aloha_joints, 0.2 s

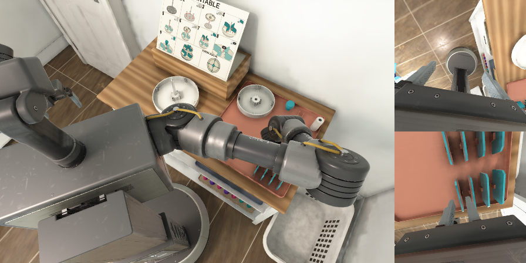R joints 72 142 -115 137 -54 -15 -48, -13 -533 88, 0 0 -100, -83 -56 0, 26. L joints 122 19 -94 131 -74 27 -155, 371 110 312, 0 0 -100, 0 -100 0, 110. Torso joints 753. Base. Camera -242 -226 1003, 44 -11 -89, -35 -93 -6
[2.129, 0.323, -1.636, 2.287, -1.293, 0.470, -2.698, 1.00, 1.262, 2.479, -2.015, 2.391, -0.938, -0.264, -0.829, 0.24, 0.753, 0.000, 0.000, 0.000]

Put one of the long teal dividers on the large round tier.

[2.128, 0.324, -1.636, 2.288, -1.293, 0.468, -2.698, 1.00, 1.243, 2.461, -2.042, 2.385, -0.893, -0.277, -0.838, 0.24, 0.754, 0.000, 0.000, 0.000]
